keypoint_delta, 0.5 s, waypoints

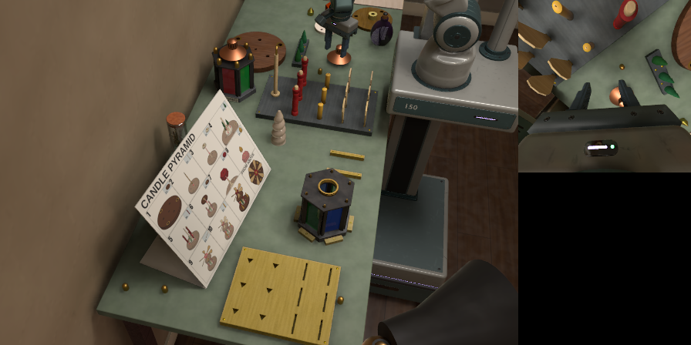R 241 1021 1399, 0 100 0, -72 1 69, 52. Base. Camera 1145, 0 76 65, 100 0 0

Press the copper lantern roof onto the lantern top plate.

R537531602501499500501499500 B500500500
